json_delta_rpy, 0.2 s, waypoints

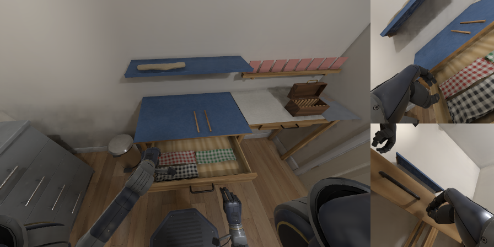R 252 -222 717, 93 0 -38, 38 0 93, 0, tips 15 45 124, 24 51 126, 7 52 124, -10 43 56, -22 42 51. L 403 107 840, 23 0 -97, -97 3 -23, 27, tips 15 -26 124, 24 -68 126, 7 -67 126, -10 -41 66, -21 -39 60. Base. Head -6 49. Camera 109 -8 1442, 66 -7 -75, -10 -100 0

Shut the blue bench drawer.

{"right": {"position": {"x": 2.0, "y": -0.2, "z": -0.2}, "rotation": {"roll": 0.0, "pitch": 0.1, "yaw": 0.0}, "thumb": {"thumb_x": 1.7, "thumb_y": 13.8, "thumb_z": -5.8}, "index": {"index_x": -2.1, "index_y": -8.2, "index_z": -4.0}, "middle": {"middle_x": -0.8, "middle_y": -6.0, "middle_z": -3.0}, "ring": {"ring_x": -0.1, "ring_y": 0.2, "ring_z": -0.2}, "little": {"little_x": 0.4, "little_y": -0.1, "little_z": 0.0}}, "left": {"position": {"x": -0.1, "y": 0.0, "z": 0.1}, "thumb": {"thumb_x": 0.1, "thumb_y": 0.8, "thumb_z": -0.3}, "index": {"index_x": 0.1, "index_y": -0.9, "index_z": -0.3}, "ring": {"ring_x": 0.0, "ring_y": 0.2, "ring_z": -0.6}, "little": {"little_x": 0.2, "little_y": 0.0, "little_z": -0.2}}, "base": {"forward": 0.2, "left": 0.1, "turn_left": 0.0}, "head": {"pan": -0.1, "tilt": 0.0}}
